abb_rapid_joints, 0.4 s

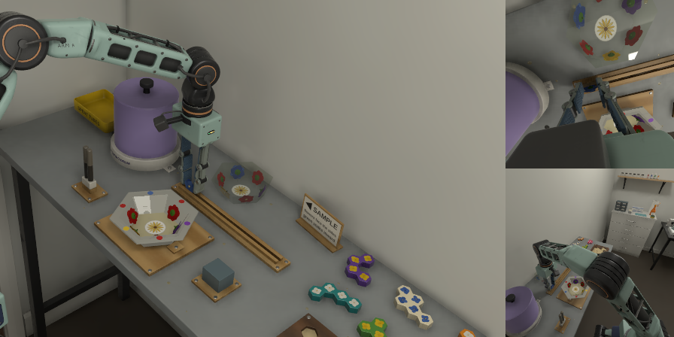R joints -2 35 -33 81 20 69 -21, 551 -190 842, 1 0 -100, -22 -97 0, 32. Torso joints 161. Base. Camera -395 -852 1724, 71 39 -59, 54 -83 11
MoveAbsJ [-1.7,35.0,-33.2,81.3,19.7,69.1,-20.7], vmax, fine, tool0;
g_MoveTo 31.6;
Set_torso [160.9];
Set_base [0.0,0.0,0.0];

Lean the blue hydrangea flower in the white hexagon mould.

MoveAbsJ [-1.8,33.7,-33.5,79.3,18.8,72.1,-20.1], vmax, fine, tool0;
g_MoveTo 31.2;
Set_base [0.0,-0.1,0.0];
